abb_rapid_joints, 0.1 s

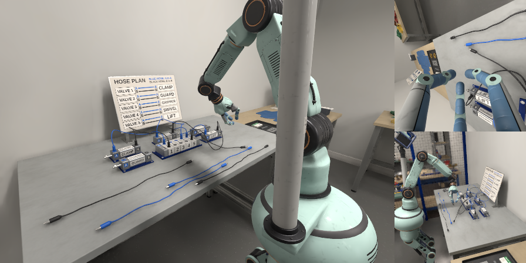R joints 3 17 115 -50 61 -17, 382 -188 1028, -14 -67 -73, 63 51 -59, 21, tips 0 -18 146, 16 10 147, -16 9 147. Torso joints 279. Base. Camera -211 590 1321, 70 -62 -36, -66 -75 3
MoveAbsJ [2.7,16.9,115.0,-50.3,60.9,-16.6], vmax, fine, tool0;
g_MoveTo 21.0;
Set_thumb [0.0,-18.2,146.4];
Set_index [16.4,9.5,146.8];
Set_middle [-16.0,9.1,146.6];
Set_torso [278.6];
Set_base [0.0,0.0,0.0];

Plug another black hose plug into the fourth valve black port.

MoveAbsJ [4.2,20.6,117.0,-53.0,58.2,-20.0], vmax, fine, tool0;
g_MoveTo 20.7;
Set_thumb [0.0,-18.9,146.4];
Set_index [16.4,9.6,146.4];
Set_middle [-16.2,9.3,146.6];
Set_base [0.0,0.1,0.0];
